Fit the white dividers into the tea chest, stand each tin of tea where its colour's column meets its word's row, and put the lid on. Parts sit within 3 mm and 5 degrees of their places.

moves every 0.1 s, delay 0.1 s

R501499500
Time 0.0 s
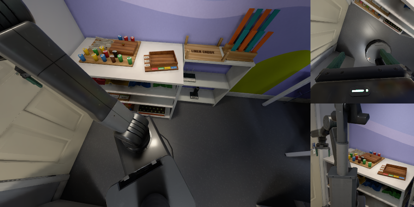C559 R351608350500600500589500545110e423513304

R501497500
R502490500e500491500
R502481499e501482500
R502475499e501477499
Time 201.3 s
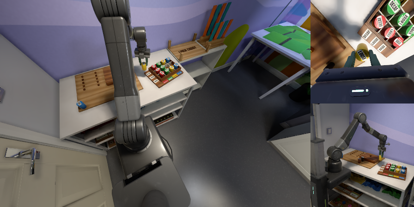C559 R473643433500600500599500489040e462530359

R548498522
R549499521
R549499522
R549499522
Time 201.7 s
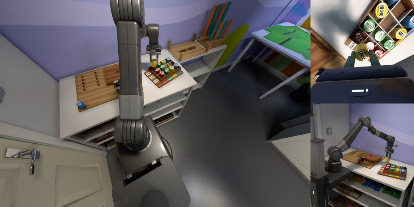C559 R492642442500600500599500489040e470535364

R548499522
R547499521
R542502519
R534505515
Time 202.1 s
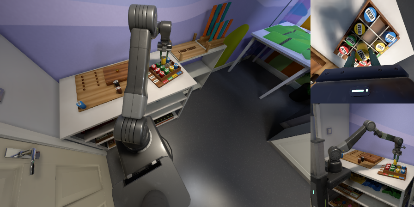C559 R512643452500600500599500489040e481545371

R520508509
R508508503
R501505499
hold
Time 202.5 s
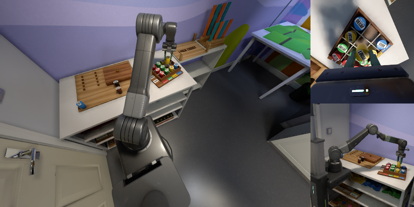C559 R520646455500600500599500489040e486552376

hold
hold
R500499499
hold
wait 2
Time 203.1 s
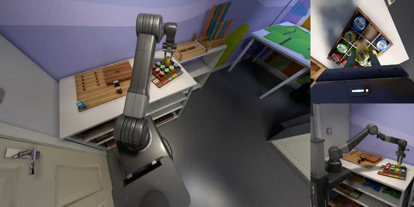C559 R520646455500600500599500489040e486553376

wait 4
R498498498
hold
R498499498
hold
hold
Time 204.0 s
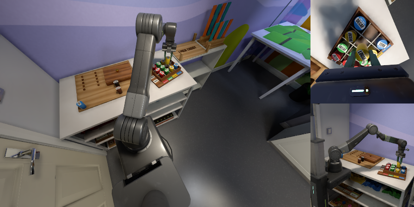C559 R520646455500600500599500489040e486552376

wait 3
R500507499
R501517500
R501526500
R500530500
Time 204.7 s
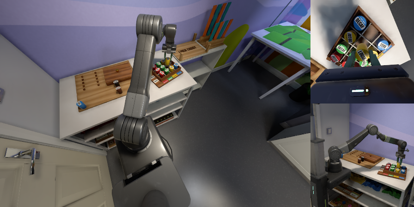C559 R520650455500600500599500489040e486554377

R499527499
R499521498
R500512499
R500507499500500499518
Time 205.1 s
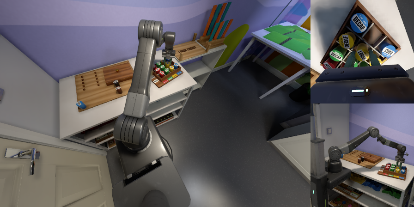C559 R520662455500600500599500489040e487560380

hold
hold
hold
hold
